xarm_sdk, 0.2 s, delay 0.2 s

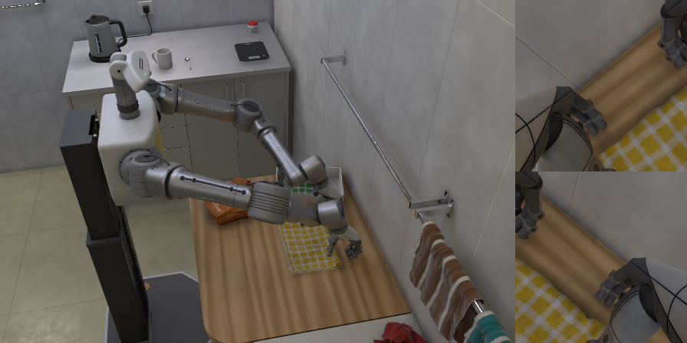R 694 -280 52, -26 0 -96, 96 8 -26, 55, tips 13 15 134, 25 87 135, 7 86 135, -11 87 132. L 696 -97 52, -26 0 -97, -96 9 26, 55, tips 13 -15 134, 25 -86 136, 7 -86 135, -12 -86 132. Base. Camera 237 -1408 1400, 12 76 -63, 98 -18 -3
right.set_servo_cartesian([694.4, -279.9, 52.2, -164.8, -1.3, 94.3])
right.set_gripper_position(451)
right.move_thumb(12.7, 15.1, 134.3)
right.move_index(25.1, 86.6, 134.9)
right.move_middle(6.6, 86.1, 135.4)
right.move_ring(-11.1, 86.8, 131.5)
left.set_servo_cartesian([695.8, -97.1, 52.2, 164.9, -1.3, -94.7])
left.set_gripper_position(451)
left.move_thumb(12.8, -15.1, 133.9)
left.move_index(24.8, -86.4, 135.6)
left.move_middle(6.8, -86.4, 135.3)
left.move_ring(-11.8, -86.1, 131.7)
base.move(0.0, 0.0, 0.0)

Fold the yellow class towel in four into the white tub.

right.set_servo_cartesian([681.6, -279.1, 68.4, -167.5, -1.1, 99.6])
right.set_gripper_position(455)
right.move_thumb(12.9, 14.6, 134.2)
right.move_index(25.2, 86.4, 135.2)
right.move_middle(6.6, 85.3, 135.3)
right.move_ring(-11.0, 86.9, 131.5)
left.set_servo_cartesian([692.7, -100.2, 68.2, 167.6, -1.4, -100.8])
left.set_gripper_position(452)
left.move_thumb(12.9, -14.6, 133.7)
left.move_index(25.0, -86.7, 135.5)
left.move_middle(6.8, -86.5, 135.2)
left.move_ring(-11.7, -86.3, 131.7)
